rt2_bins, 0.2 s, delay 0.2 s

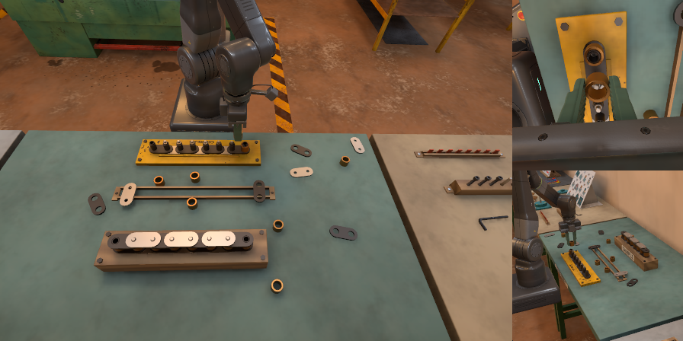R 310 123 100, 0 1 -100, 100 1 0, 25. Base. Camera 837 140 626, -60 5 -80, 2 100 5

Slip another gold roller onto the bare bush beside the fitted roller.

0 128 127 127 128 128 128 255 128 128 128
